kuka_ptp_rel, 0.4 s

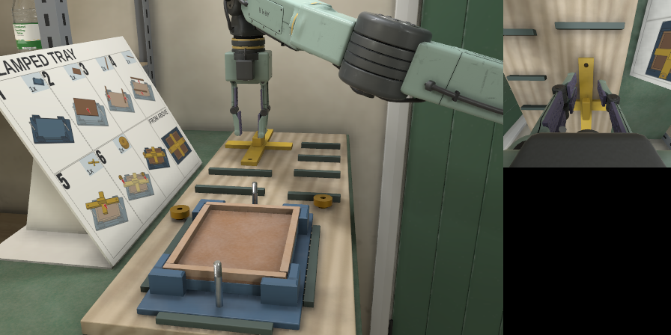R joints 13 106 86 62 77 101 34, 664 -448 89, 0 0 -100, 93 -37 0, 36. Torso joints 586. Base. Camera 839 457 326, -18 -93 -33, -98 20 -2

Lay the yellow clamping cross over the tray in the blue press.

PTP_REL {A1 13.04, A2 -0.37, A3 2.50, A4 -13.79, A5 1.43, A6 0.91, A7 1.16}
